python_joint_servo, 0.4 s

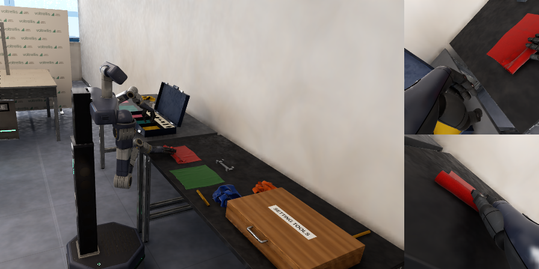R joints -96 1 37 108 -51 -72 57, 402 40 826, 42 2 -91, 91 4 42, 29, tips 56 104 74, 27 144 97, 4 154 102, -18 145 97, -39 120 89. L joints 85 80 -58 131 81 -90 33, 367 272 1033, 0 0 -100, -99 14 0, 25, tips 15 -27 124, 21 -66 125, 4 -67 125, -13 -67 121, -28 -69 109. Torso joints 534. Base. Camera -304 -1887 1799, 43 83 -35, 90 -43 8
right.servo_j([-1.683, 0.009, 0.646, 1.882, -0.895, -1.253, 0.995])
right.gripper.move(0.029)
right.move_thumb(0.056, 0.104, 0.074)
right.move_index(0.027, 0.144, 0.097)
right.move_middle(0.004, 0.154, 0.102)
right.move_ring(-0.018, 0.145, 0.097)
right.move_little(-0.039, 0.120, 0.089)
left.servo_j([1.476, 1.399, -1.014, 2.280, 1.419, -1.574, 0.573])
left.gripper.move(0.025)
left.move_thumb(0.015, -0.027, 0.124)
left.move_index(0.021, -0.066, 0.125)
left.move_middle(0.004, -0.067, 0.125)
left.move_ring(-0.013, -0.067, 0.121)
left.move_little(-0.028, -0.069, 0.109)
torso.move(0.534)
base.move(0.000, 0.000, 0.000)

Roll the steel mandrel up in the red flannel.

right.servo_j([-1.683, 0.011, 0.644, 1.875, -0.902, -1.254, 0.994])
right.gripper.move(0.030)
right.move_thumb(0.056, 0.105, 0.074)
right.move_little(-0.040, 0.122, 0.086)
left.move_thumb(0.014, -0.026, 0.124)
left.move_ring(-0.012, -0.067, 0.121)
